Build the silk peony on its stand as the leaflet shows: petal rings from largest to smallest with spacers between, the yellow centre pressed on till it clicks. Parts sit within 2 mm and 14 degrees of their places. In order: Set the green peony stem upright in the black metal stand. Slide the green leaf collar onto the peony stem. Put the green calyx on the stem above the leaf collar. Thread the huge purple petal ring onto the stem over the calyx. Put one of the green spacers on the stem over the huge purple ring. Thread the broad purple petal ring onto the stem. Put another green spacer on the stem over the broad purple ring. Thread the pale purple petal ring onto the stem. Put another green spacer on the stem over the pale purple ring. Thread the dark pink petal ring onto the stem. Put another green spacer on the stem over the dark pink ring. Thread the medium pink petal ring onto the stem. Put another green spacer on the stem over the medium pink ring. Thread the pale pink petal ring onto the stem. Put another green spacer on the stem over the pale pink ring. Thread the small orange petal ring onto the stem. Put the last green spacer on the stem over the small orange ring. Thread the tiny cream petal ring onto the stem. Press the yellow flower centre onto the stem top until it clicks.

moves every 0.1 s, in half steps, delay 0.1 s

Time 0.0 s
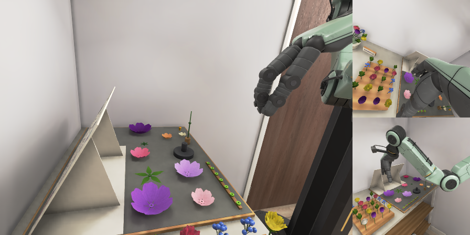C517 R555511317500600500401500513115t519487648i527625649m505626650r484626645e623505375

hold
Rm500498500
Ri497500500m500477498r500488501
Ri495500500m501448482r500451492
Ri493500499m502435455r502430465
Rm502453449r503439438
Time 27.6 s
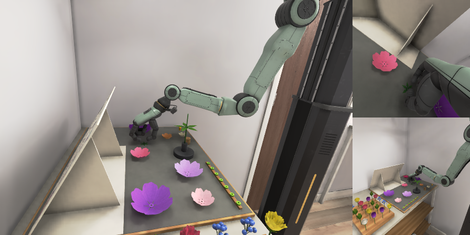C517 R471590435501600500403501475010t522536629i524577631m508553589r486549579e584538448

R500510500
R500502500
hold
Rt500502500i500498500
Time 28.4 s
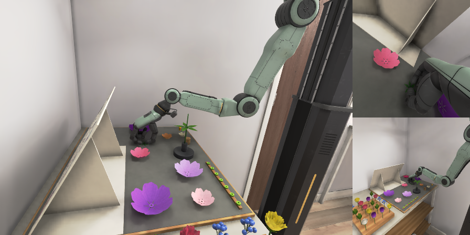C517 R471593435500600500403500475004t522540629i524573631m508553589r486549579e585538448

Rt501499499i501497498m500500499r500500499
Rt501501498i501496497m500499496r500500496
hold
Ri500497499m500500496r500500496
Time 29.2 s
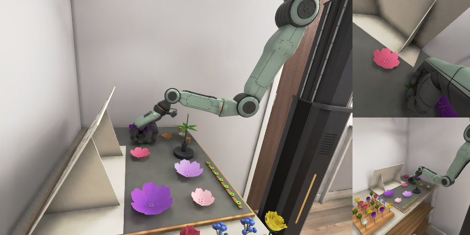C517 R471592435500600500403500475005t522538628i524571630m508552583r486549573e585538448

R514448495t500504499m500501497r500501498
R529436491r500501498
R547426485
R560420482
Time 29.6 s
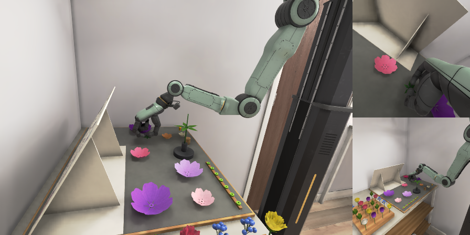C517 R474581434500600500403500475005t522538629i525570631m508553579r486550570e587539448

R567418480
R567420480
R567420480
R567420480
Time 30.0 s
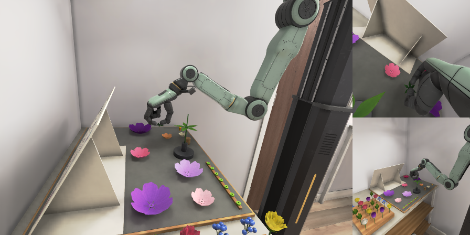C517 R487564430499600500403499475005t522538629i525570631m508553579r486550570e595541447

R569424480
R569428478
R565444479
R561464480
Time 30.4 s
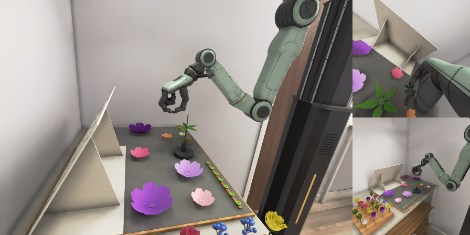C517 R502547426499600500403499475005t522538629i525570631m508553579r486550570e599541446

R552486482
R541502485
R522508493
R507504498
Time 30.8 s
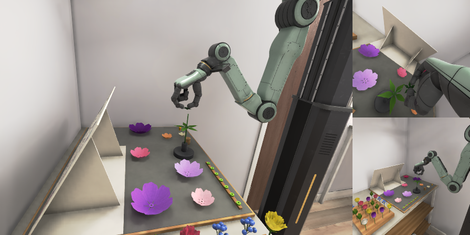C517 R514542422499600500403499475005t522538629i525570631m508553579r486550570e605542446

hold
hold
R502502490
R505502481
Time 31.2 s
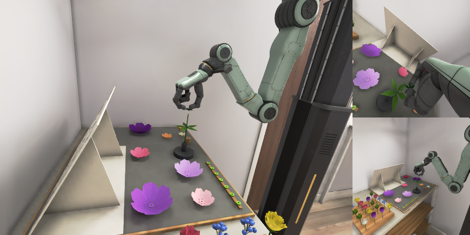C517 R515543422500600500403500475005t522538629i525570631m508553579r486550570e606542446

R505502481
R504504484
hold
R500504498
